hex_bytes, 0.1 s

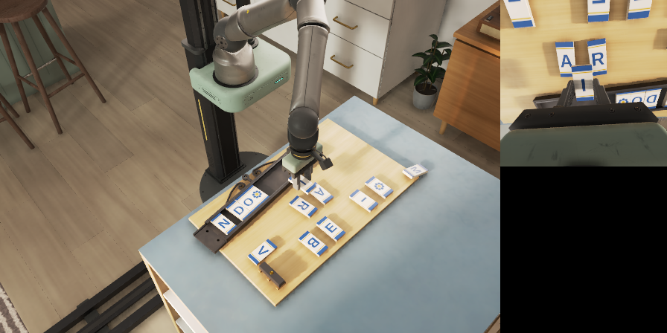R 72 1021 839, 0 100 0, -73 0 -68, 35. Base. Camera 1091, -5 75 66, 100 7 0

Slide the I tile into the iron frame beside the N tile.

7B99287FE7FC7EB7D9C63800800800
